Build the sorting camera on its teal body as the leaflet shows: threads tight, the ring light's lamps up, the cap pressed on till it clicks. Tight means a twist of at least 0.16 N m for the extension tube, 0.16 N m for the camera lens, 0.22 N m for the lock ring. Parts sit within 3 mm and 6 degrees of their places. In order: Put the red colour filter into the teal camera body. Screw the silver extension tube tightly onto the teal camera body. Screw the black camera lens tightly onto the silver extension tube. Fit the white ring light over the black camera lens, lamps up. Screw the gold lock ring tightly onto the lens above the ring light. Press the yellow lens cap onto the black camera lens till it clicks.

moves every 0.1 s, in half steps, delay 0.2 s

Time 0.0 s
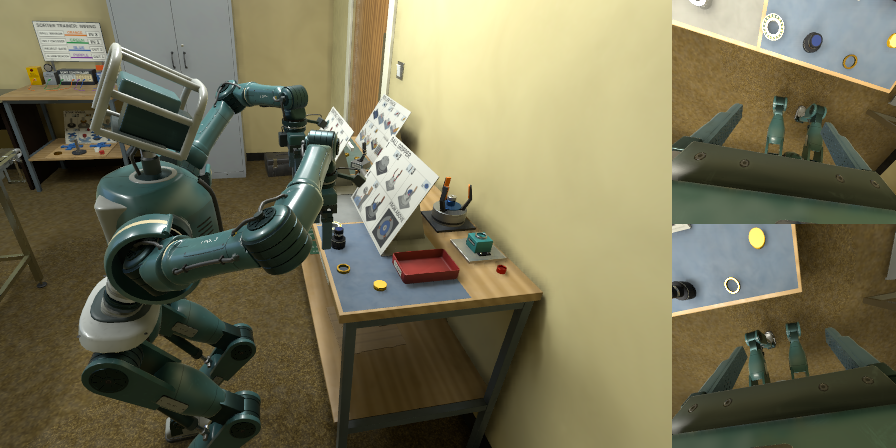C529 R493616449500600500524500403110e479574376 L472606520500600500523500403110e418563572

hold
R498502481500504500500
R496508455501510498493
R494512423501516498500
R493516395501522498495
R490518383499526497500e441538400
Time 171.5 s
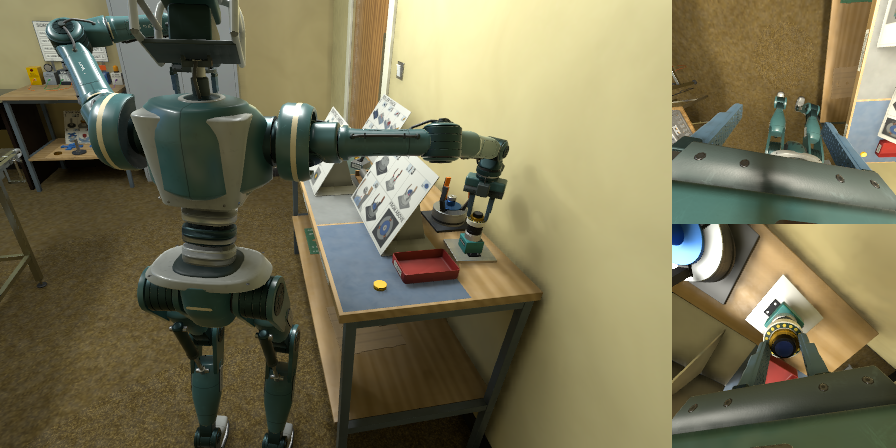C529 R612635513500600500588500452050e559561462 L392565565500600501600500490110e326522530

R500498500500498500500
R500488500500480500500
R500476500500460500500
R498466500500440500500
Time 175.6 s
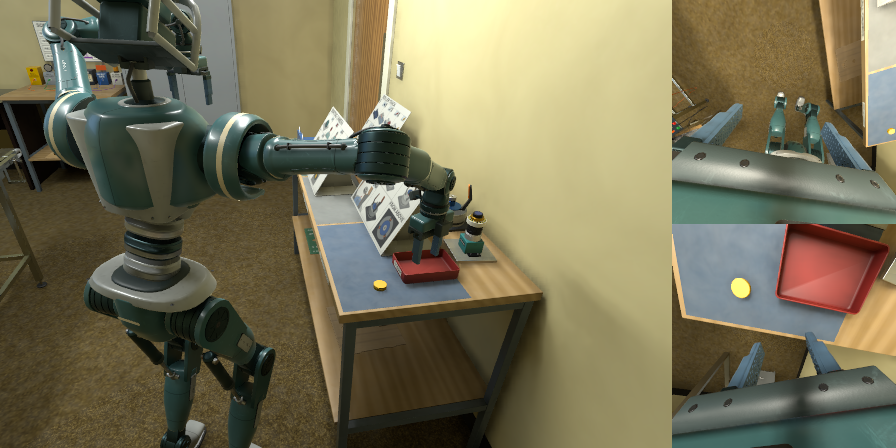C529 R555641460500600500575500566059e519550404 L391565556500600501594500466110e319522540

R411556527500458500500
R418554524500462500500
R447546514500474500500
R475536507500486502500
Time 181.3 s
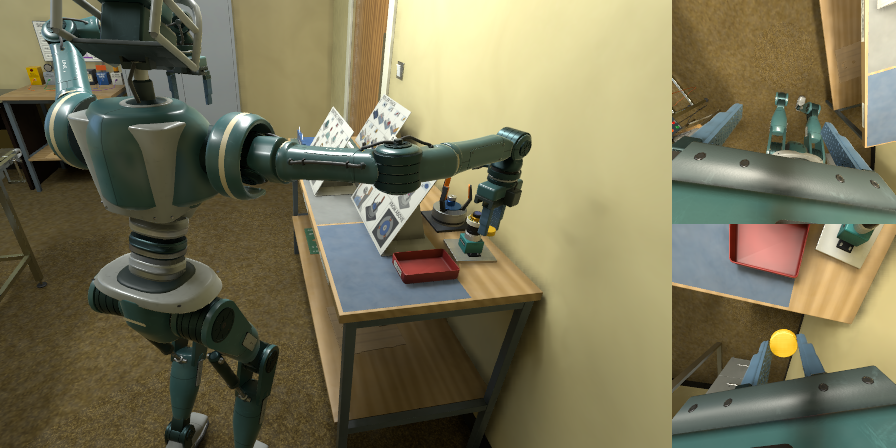C529 R597613459500600500579500561036e531560422 L390565557500600501595500469110e319522538

B531473555
B529473554
B526477547
B519482536
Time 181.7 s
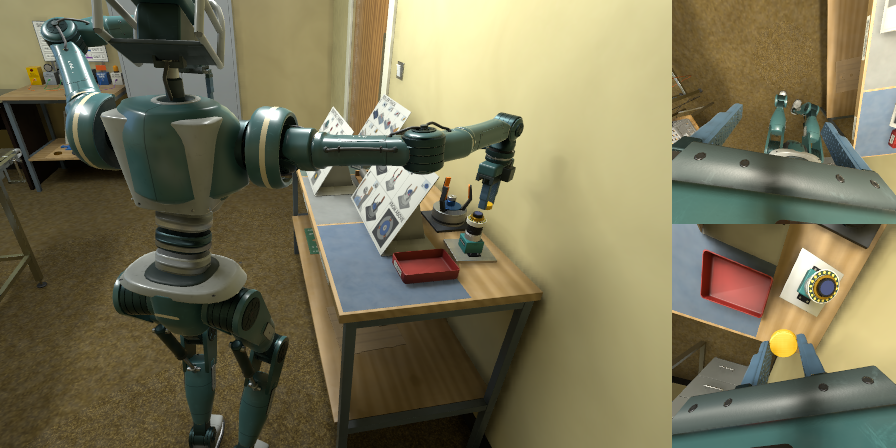C529 R608614500499600499568501573036e550560452 L389565564500600501599500484110e321522533

B511490521
hold
hold
hold
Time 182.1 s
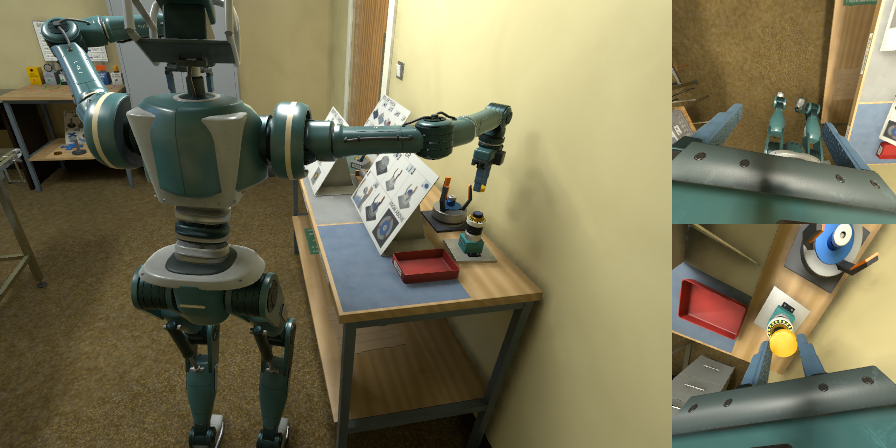C529 R611614519500600499562501578036e556560467 L388565567500600500600500492110e322522531

hold
hold
hold
hold
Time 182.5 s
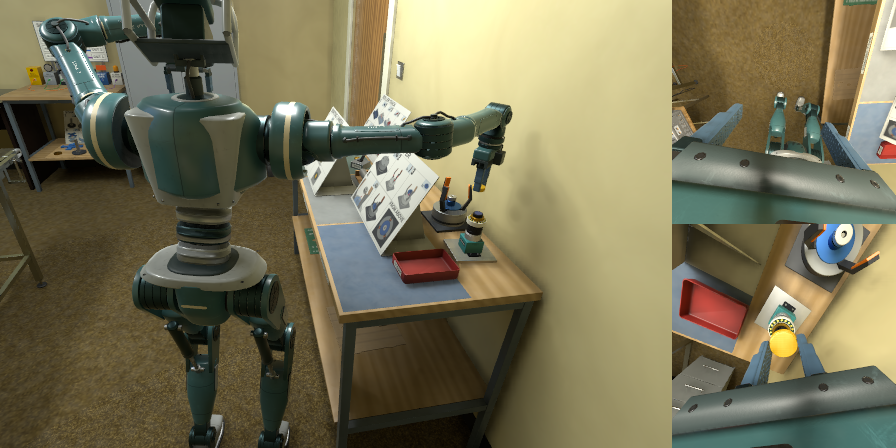C529 R611614518500600500563501578036e556560466 L388565566500600501600500491110e322522531

R495524493500504500500
R492550487500508500500
R492554485500510500500
R494542489500508500500
R495526493500504500500
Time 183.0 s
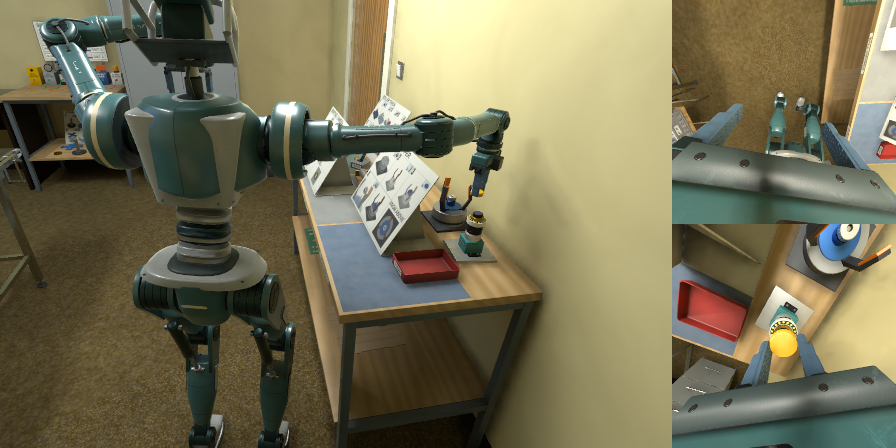C529 R610621516500600499566501575036e555558464 L388565566500600501600500491110e322522531

R498512498
R500504498
hold
hold
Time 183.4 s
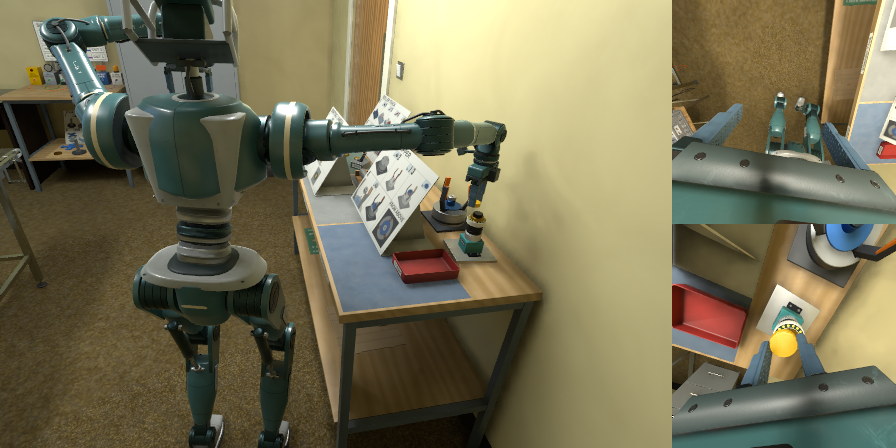C529 R609626515500600500568500574036e555558464 L388565566500600501600500491110e322522531

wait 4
R498500498
hold
hold
hold
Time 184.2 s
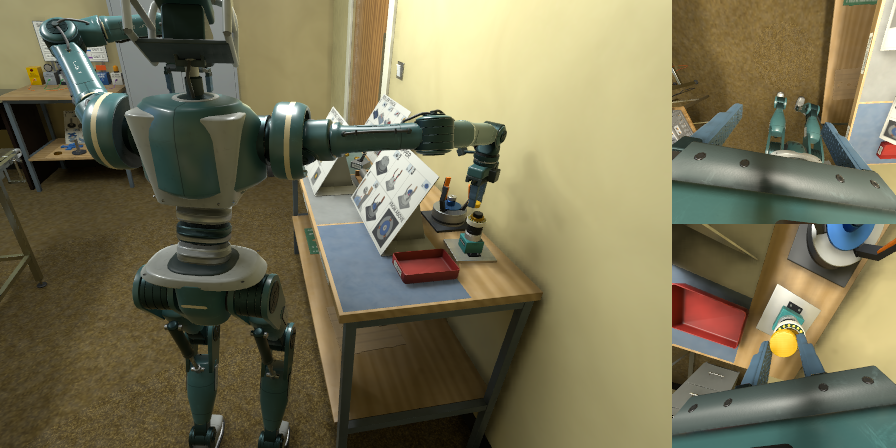C529 R609626515500600500568500574036e555557463 L388565566500600501600500491110e322522531

R513512492
R526524486
R522526489
R509522495500502498500
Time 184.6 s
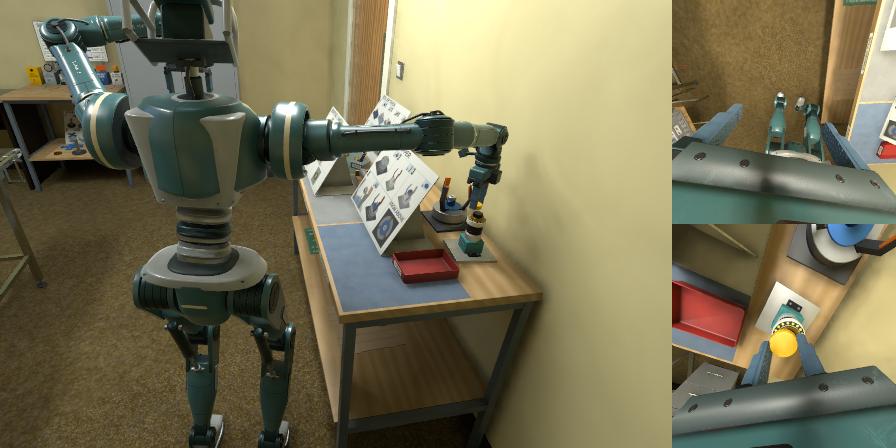C529 R611628513499600500568501574036e555559465 L387565566500600501600500491110e322522531

R502514500
R500510500
R500512500
R500516498
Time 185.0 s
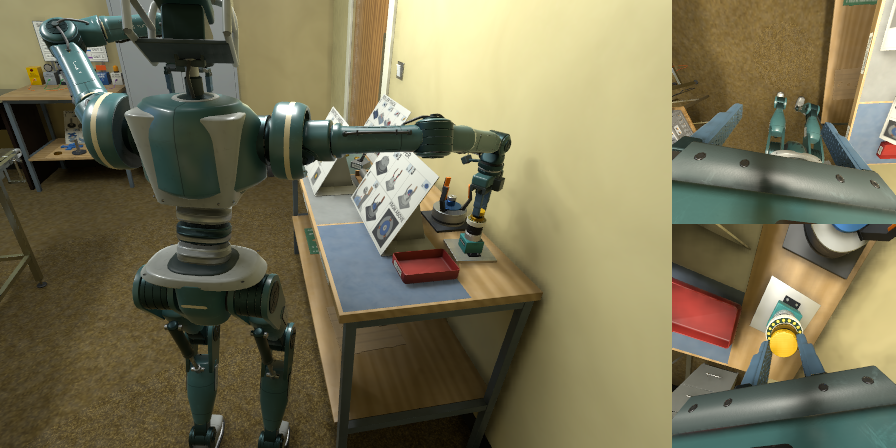C529 R613632513501600500568499573036e556560466 L387565566500600501600500491110e322522531

hold
hold
hold
R498510500
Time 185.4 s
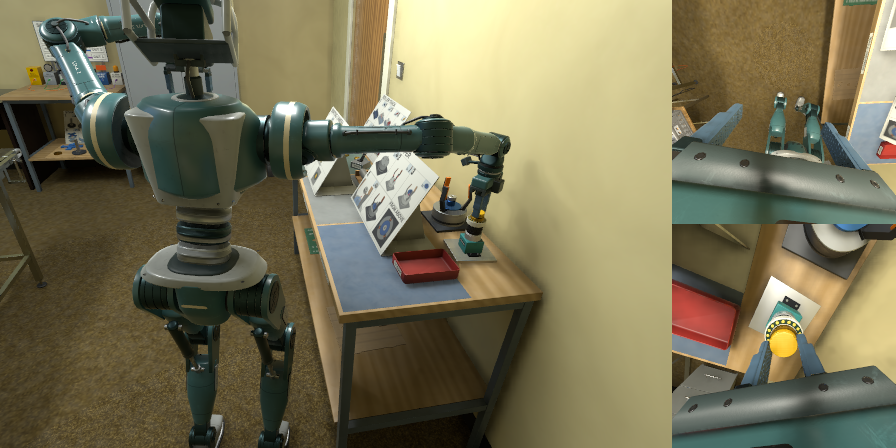C529 R613633513500600500568499573036e556560466 L387565566500600501600500491110e322522531

R498512500
R498514500
R498516500
R498516498
hold
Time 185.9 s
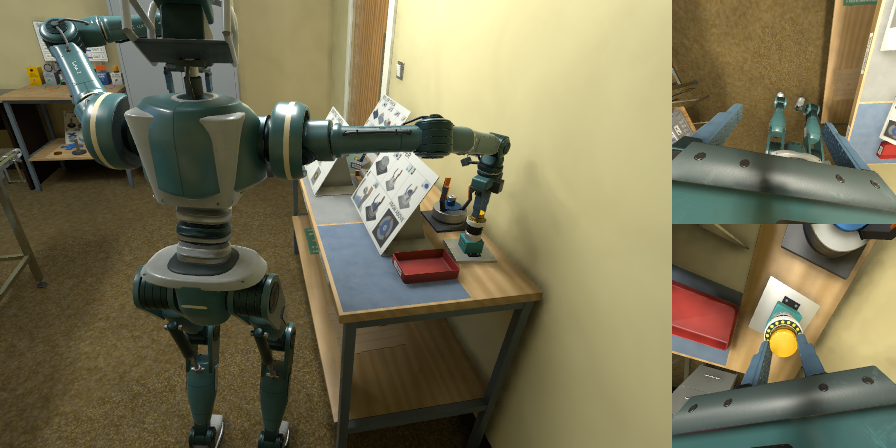C529 R613633513501600500569499573036e556560466 L387565566500600501600500491110e322522531

hold
R498506500
R498498498
R498496498
hold
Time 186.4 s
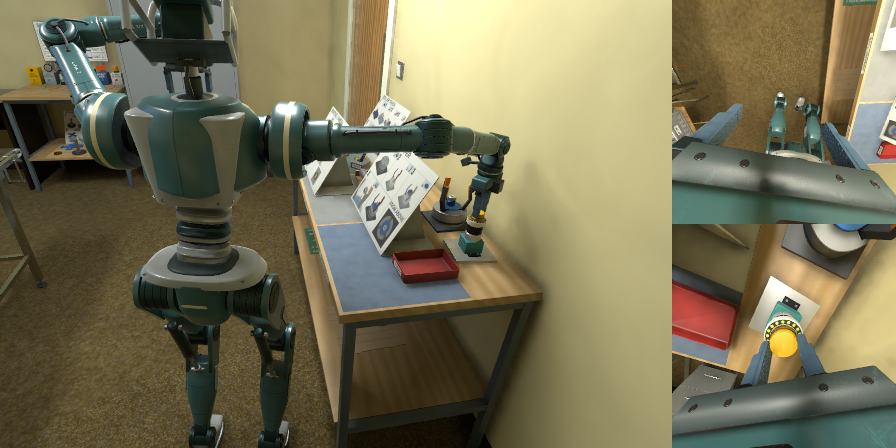C529 R613633513501600500568500573036e556560466 L388565566500600501600500491110e322522531

hold
R498494498500500500515
hold
hold
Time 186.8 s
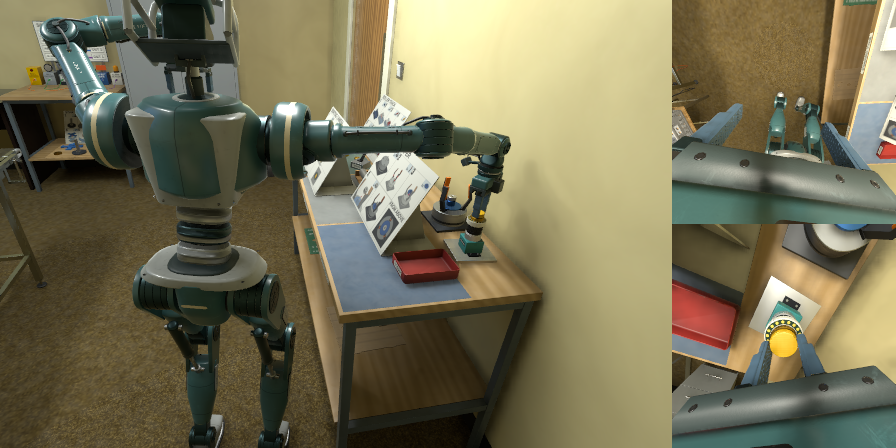C529 R613633513500600500568500573037e556560466 L388565566500600501600500491110e322522531

hold
R500486500500498500505
R500460500
R488432498500500500509
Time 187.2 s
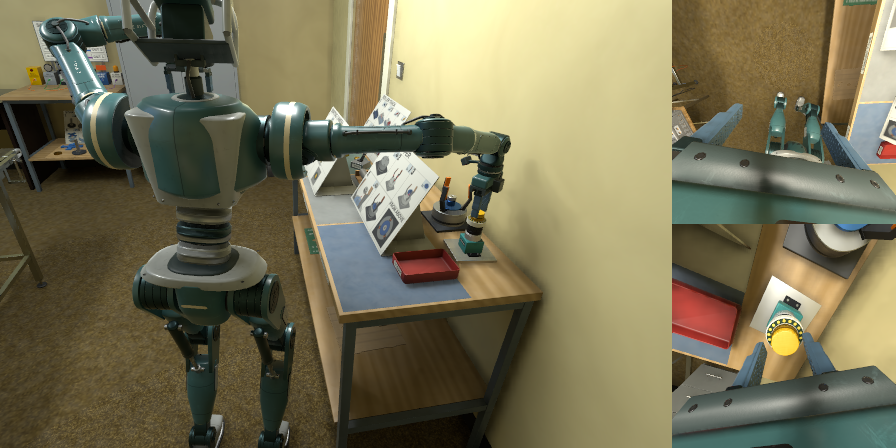C529 R612631512500600500568500573056e556559465 L388565566500600501600500491110e322522531

R471412494
R447416486500500500504e478454444
R420440478
R415468475
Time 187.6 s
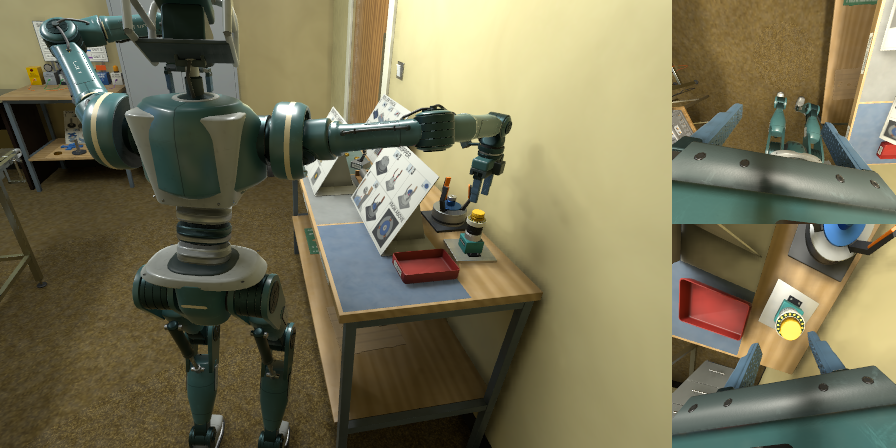C529 R606614511501600500568499573069e553552458 L388565566500600501600500491110e322522531

R428488479
R453500489
hold
R496502499
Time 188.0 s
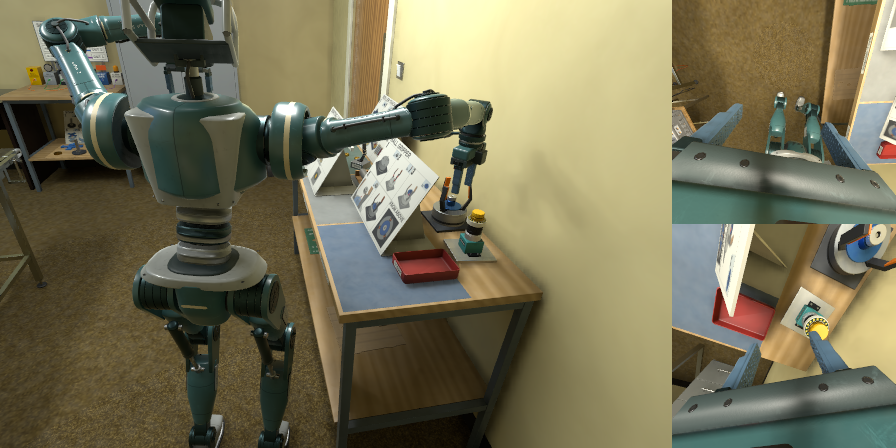C529 R591610507501600500568499573069e546543446 L387565566500600501600500491110e322522531

hold
hold
hold
hold
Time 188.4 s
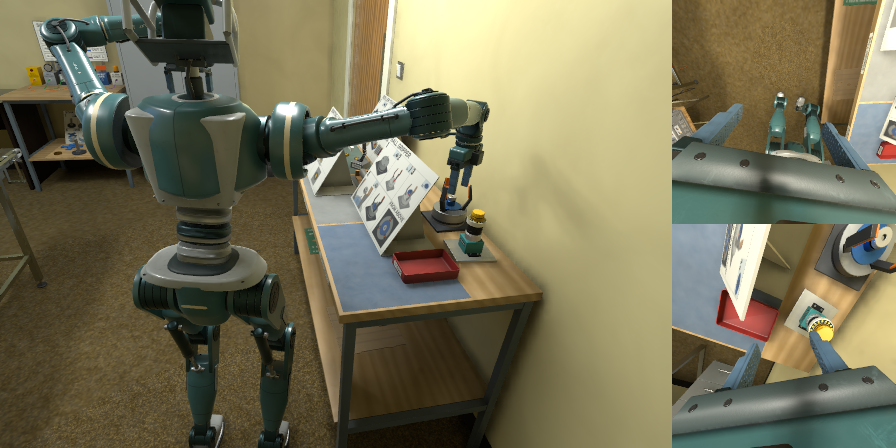C529 R591610506501600500568500573069e546543446 L388565566500600501600500491110e322522531

hold
hold
hold
hold
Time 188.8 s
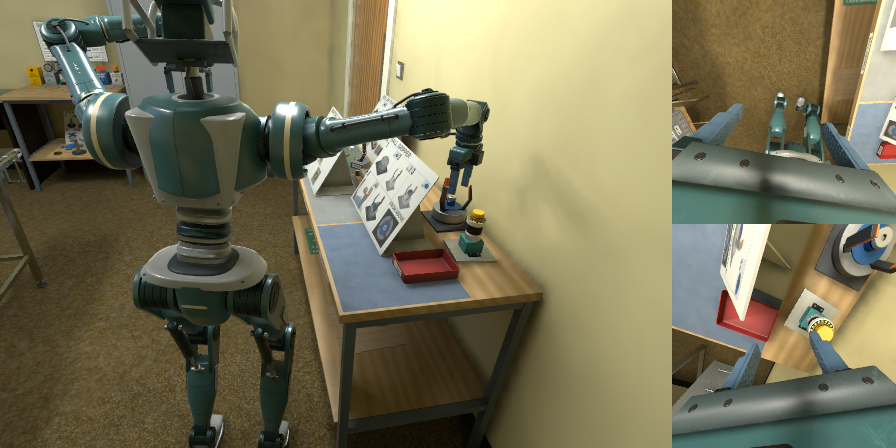C529 R591610507500600500568500573069e546543446 L388565566500600501600500491110e322522531

done
